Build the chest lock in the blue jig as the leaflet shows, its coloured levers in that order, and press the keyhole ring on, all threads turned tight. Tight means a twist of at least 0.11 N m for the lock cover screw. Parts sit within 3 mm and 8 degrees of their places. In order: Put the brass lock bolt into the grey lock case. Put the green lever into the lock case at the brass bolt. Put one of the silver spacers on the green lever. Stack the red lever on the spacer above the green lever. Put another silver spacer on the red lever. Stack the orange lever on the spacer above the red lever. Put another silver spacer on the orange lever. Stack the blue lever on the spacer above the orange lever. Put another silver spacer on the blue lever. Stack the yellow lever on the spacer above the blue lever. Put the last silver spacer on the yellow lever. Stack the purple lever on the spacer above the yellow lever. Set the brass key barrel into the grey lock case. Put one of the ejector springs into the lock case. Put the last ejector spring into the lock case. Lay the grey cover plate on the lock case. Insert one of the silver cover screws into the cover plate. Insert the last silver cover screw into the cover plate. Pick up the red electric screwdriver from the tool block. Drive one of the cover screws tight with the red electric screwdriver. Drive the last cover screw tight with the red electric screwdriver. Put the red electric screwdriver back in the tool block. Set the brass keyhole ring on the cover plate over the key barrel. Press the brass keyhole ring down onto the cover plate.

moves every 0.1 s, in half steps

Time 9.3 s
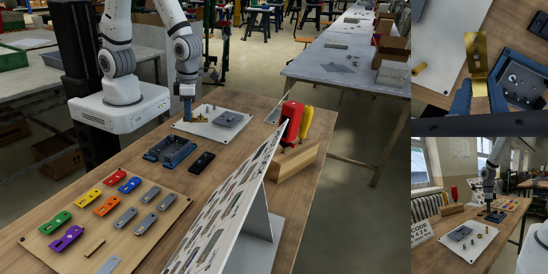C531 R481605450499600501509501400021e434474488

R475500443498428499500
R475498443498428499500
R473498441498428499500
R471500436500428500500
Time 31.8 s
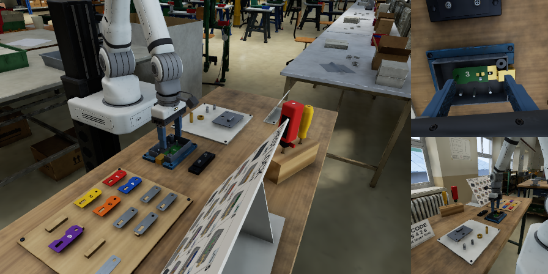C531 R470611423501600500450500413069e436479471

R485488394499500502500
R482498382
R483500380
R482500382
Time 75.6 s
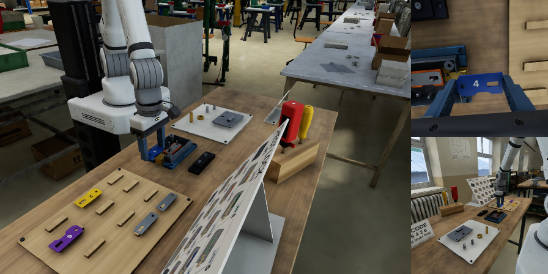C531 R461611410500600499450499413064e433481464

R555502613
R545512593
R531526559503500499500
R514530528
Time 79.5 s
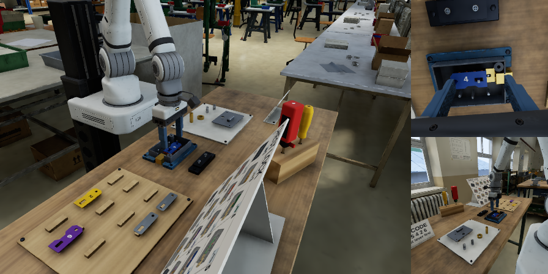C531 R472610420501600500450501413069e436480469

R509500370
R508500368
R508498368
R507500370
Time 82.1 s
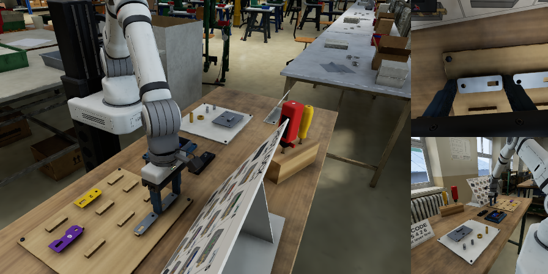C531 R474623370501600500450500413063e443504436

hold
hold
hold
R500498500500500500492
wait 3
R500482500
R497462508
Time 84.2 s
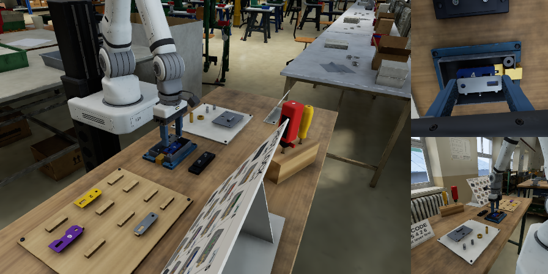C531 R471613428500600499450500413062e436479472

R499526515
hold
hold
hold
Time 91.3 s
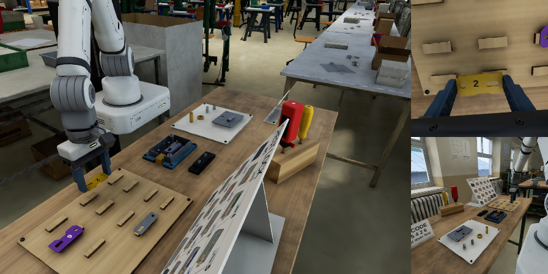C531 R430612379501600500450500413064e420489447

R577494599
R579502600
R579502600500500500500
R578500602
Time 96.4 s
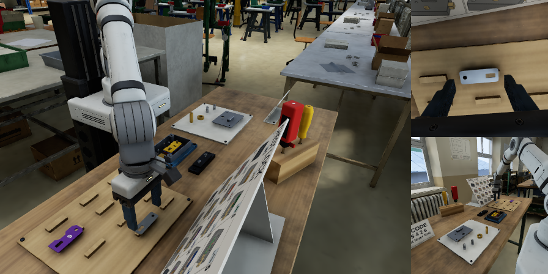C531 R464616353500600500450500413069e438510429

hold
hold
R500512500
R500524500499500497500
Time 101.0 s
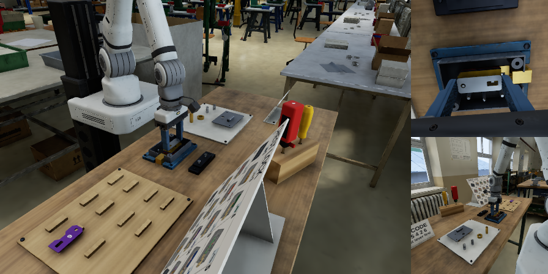C531 R471618429500600500450500413062e439480470

R500512500
R500508500
R500504500
hold
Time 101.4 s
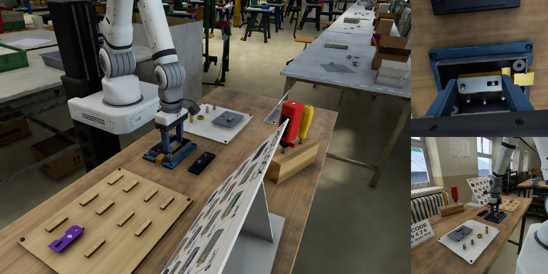C531 R471619429500600500450500413062e440481469

R500500500500500500510
R500500500500500500505
hold
hold
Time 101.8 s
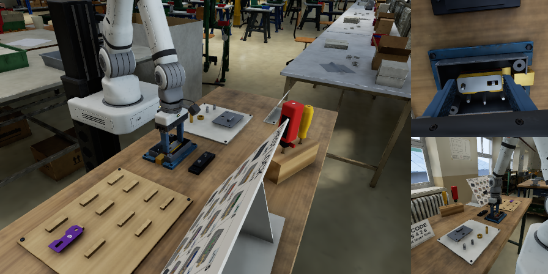C531 R471619429500600500450500413067e440481469

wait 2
R500484500
R497468497
R491454482
R481456462500500500505
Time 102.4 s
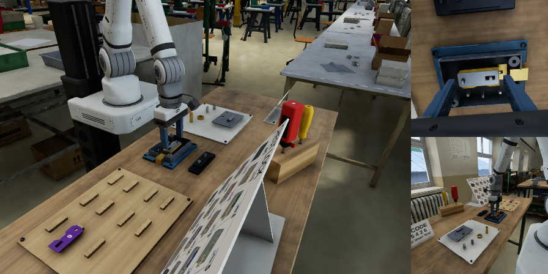C531 R471614428500600500450500413067e437479472

R464470429
R449488401
R440500383
R439502379499498502500
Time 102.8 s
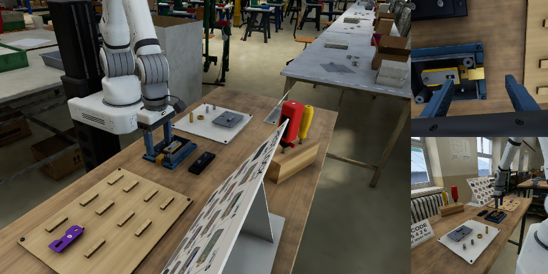C531 R461610411501600500450501413072e432480465

R438500381499498502500
R438498381
R438500381
R440500381499498502500
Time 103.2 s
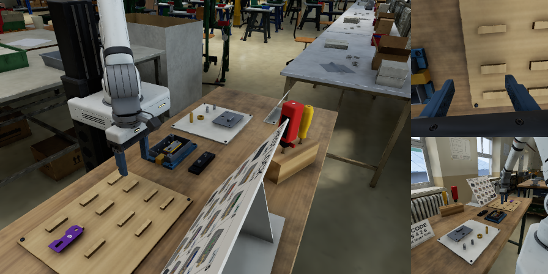C531 R448610387501600501451501413072e428487452

R440500381
R440500381
R438500381
R438500381
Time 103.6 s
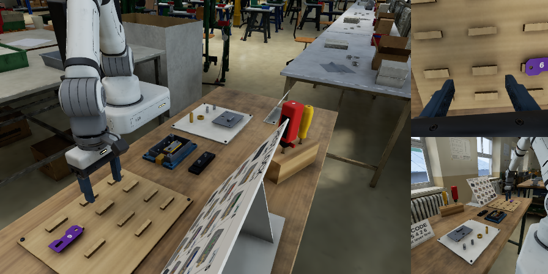C531 R436610364500600501452501412072e423496438

R442502384
R447506394498498499500
R462520424
R478532459
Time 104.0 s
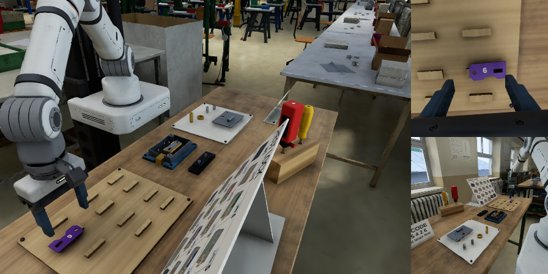C531 R425612344501600501453501412072e418509426

R494528485
hold
hold
hold
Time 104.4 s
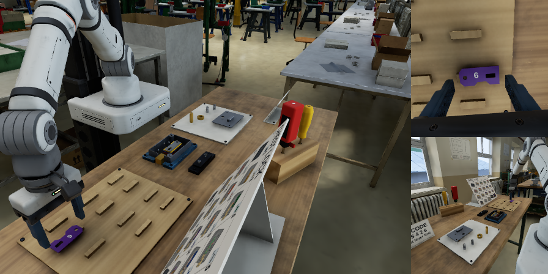C531 R424616342500600500453500412072e418511424

hold
R500512500
R500524500
R500532500
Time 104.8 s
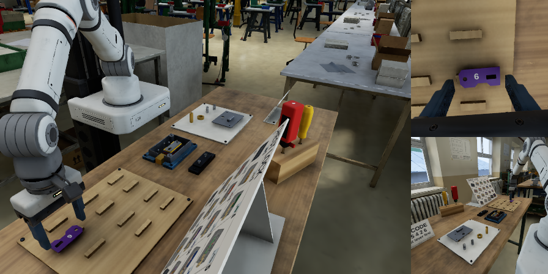C531 R424618342500600500453500412072e418512423

R500530500
R500520500
R500510500
hold
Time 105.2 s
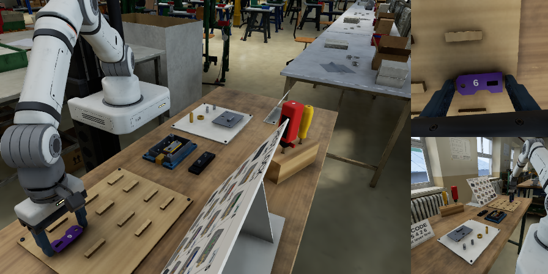C531 R424622342500600500453500412072e418514422

R500500500500500500487
hold
hold
hold
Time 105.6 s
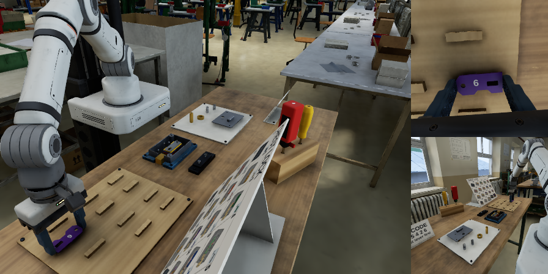C531 R424622342500600500453500412064e418514421

hold
hold
R500500500500500500492
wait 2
R499482502
R504460508
R516442533
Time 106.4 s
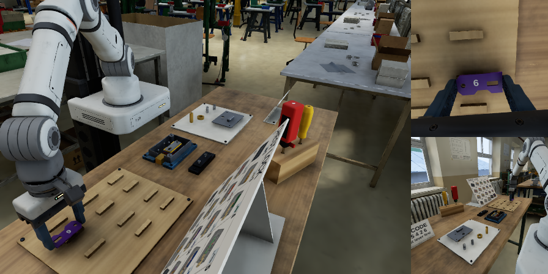C531 R424617343500600500453500412064e418512423

R532442563
R546462589
R553484606
R557500614
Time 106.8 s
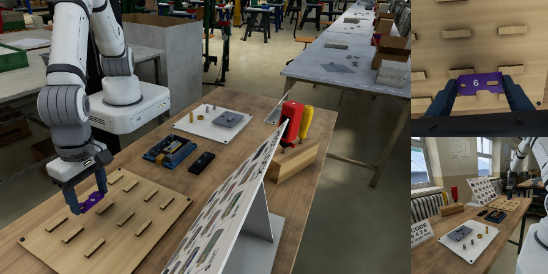C531 R434611360500600500453500412064e422499435

R559500614
R559500614503502499500
R557500614
R557500614
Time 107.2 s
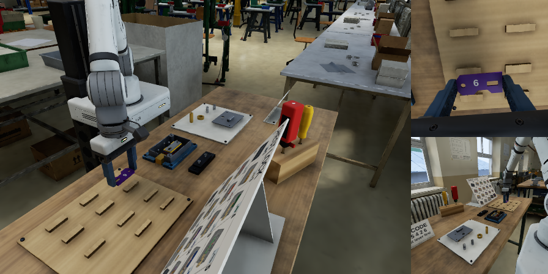C531 R446611383500600500452500412064e427489447

R557500614500502500500
R557500614
R557500614
R557498614
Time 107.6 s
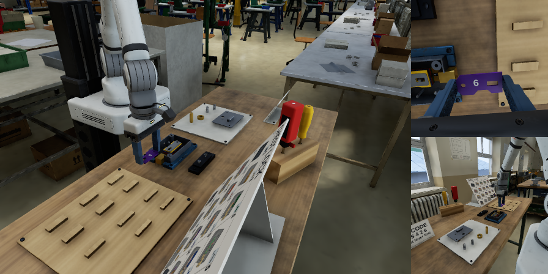C531 R458611405500600500451500413064e431482460

R558500612
R556502609501502498500
R551506601
R537518571
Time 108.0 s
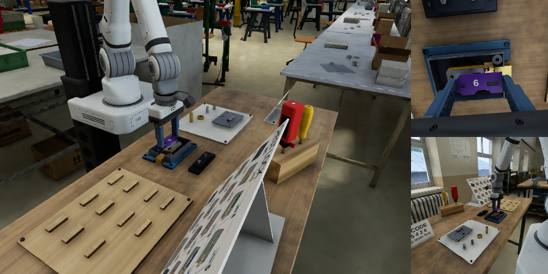C531 R469612426500600499450500413064e435479472

R521528539
R509524511
hold
hold
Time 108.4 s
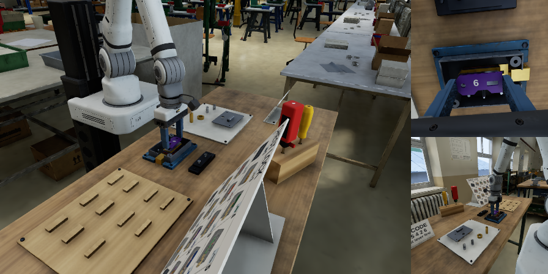C531 R471616429501600500450500413064e438480471

R500500500
hold
hold
R500502500501500503500
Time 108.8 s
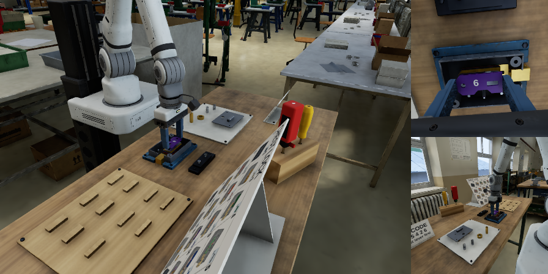C531 R471616429501600500450500413064e438480471

R500506500
R501510498
R500510500
R500512500
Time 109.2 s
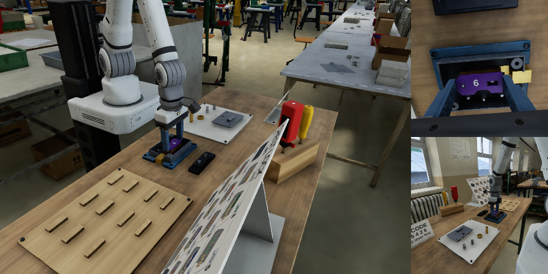C531 R471618429499600501450500413064e439480470

R500510500
R500506500
hold
hold
R500500500500500500510
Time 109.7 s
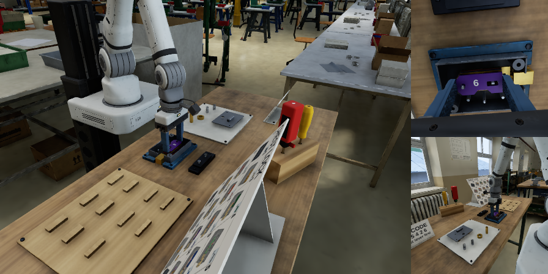C531 R471619429500600501450500413064e440481469

R500500500500500500505
hold
hold
hold
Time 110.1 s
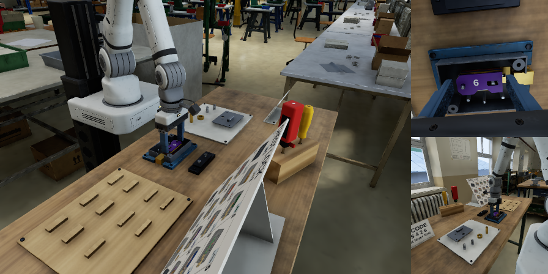C531 R471619429500600501450500413074e440481469

hold
hold
hold
R500484500
R500468500
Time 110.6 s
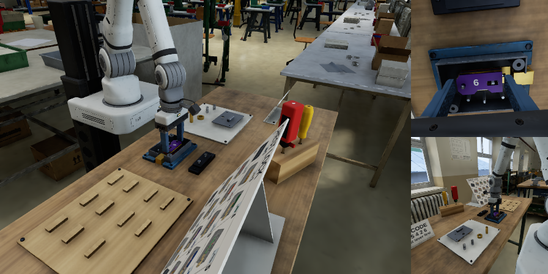C531 R471618429499600501450500413069e440481469

R501450509
R504448525
R512458559
R520476593500500500461
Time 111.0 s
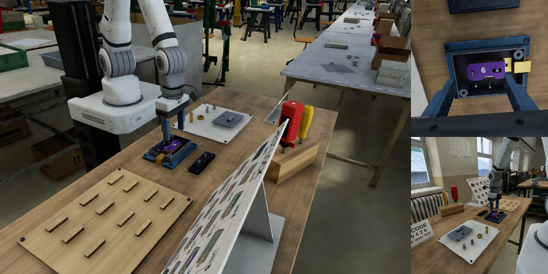C531 R473609434500600500450500413069e434476478

R525490614
R526498618
R526500618
R526502618
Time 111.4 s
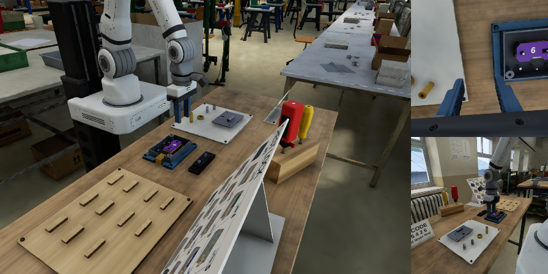C531 R478607457499600500450500413039e433473490

R527500614
R524502605
R518512578
R511522548
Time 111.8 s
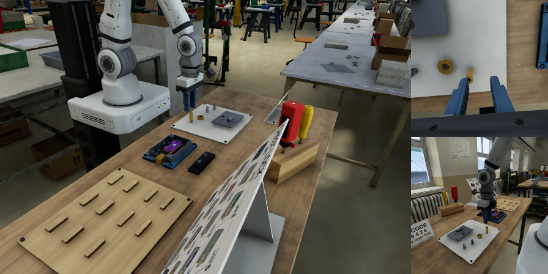C531 R483608477499600500450499413030e433473497

R506518521
hold
R500500500
hold
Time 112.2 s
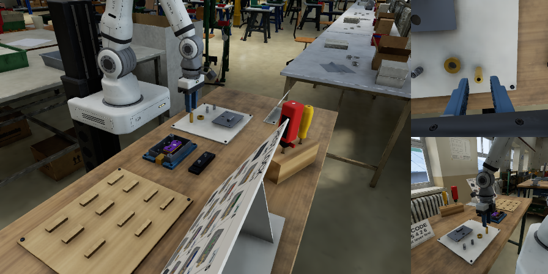C531 R484610480499600500450500413030e435473496

hold
hold
R499512502499498497500
R499524502
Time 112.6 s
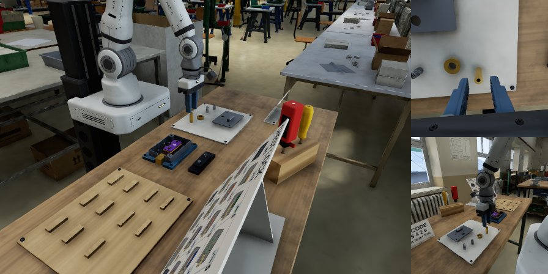C531 R484611480500600500450500413030e436473496

R499532502501500498500
R499528502
R499520502
hold
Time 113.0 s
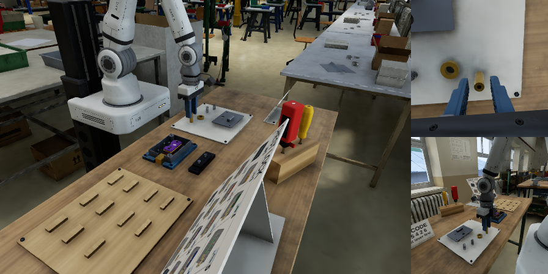C531 R484617480501600500450501413030e441475494

R500502500
R500500500
R500500500500500500479
hold
hold
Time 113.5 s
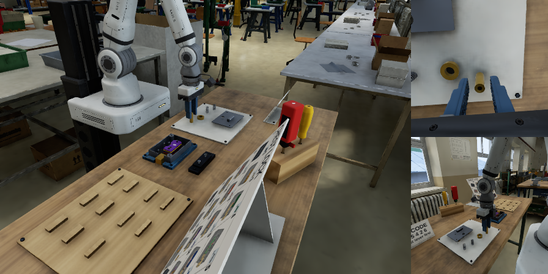C531 R484617480501600500450501413029e442475494

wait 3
R500500500500500500495
R500500500500500500495
hold
hold
R499478497
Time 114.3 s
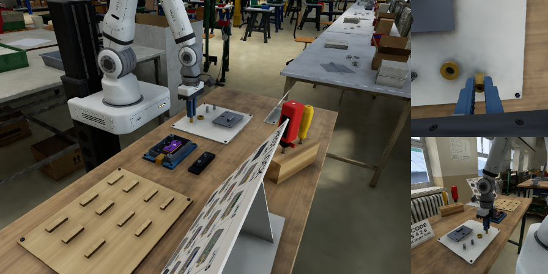C531 R484617480501600500450501413012e442475494

R497458491
R485444463
R471448429
R460466398
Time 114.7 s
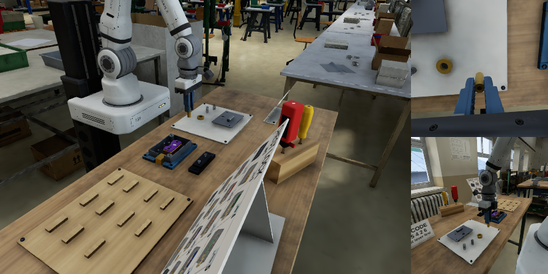C531 R481608474501600501451501413012e431472496

R454486384
R452498377
R450500376
R452500377
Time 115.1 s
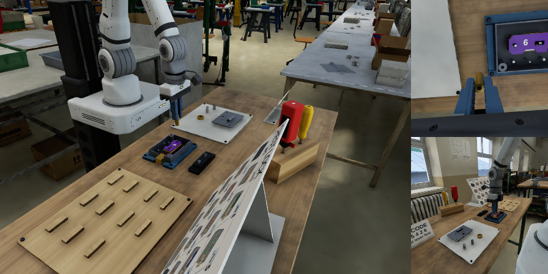C531 R471606450502600501450502413012e428473489

R456504386
R467516415
R480528451
R492524480
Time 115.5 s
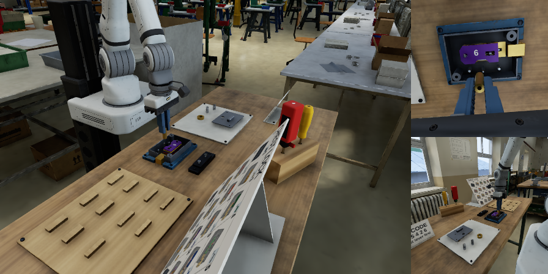C531 R464608433501600501450501413012e430475479

R498510493499500502500
R498502499499500502500
R500500500
hold
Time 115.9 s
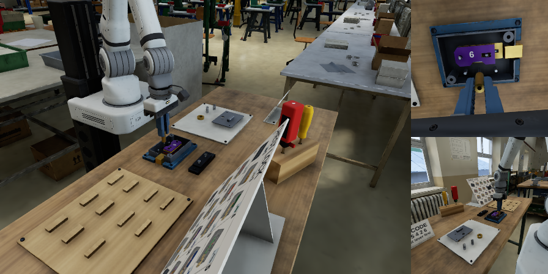C531 R464610432500600500450500413012e431476477

R500502500
R499506502499500497500
R499510502
R500510500
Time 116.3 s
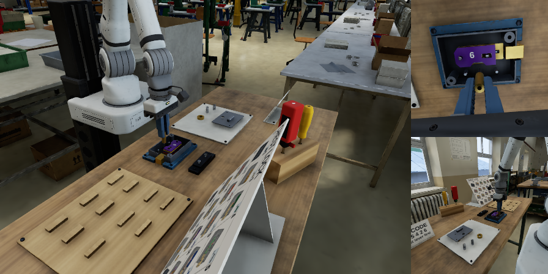C531 R464611432501600500450500413012e431476477

R501510498
R500512500
R500512500
R500512500
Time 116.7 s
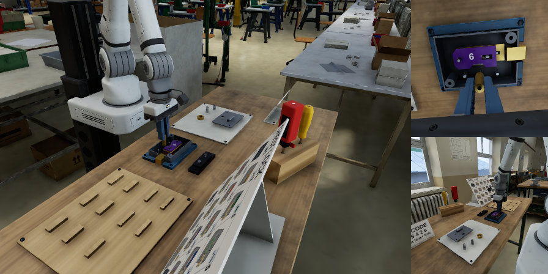C531 R464614432501600500450500413012e433477475

R500512500
R500512500
R500512500
R502512501
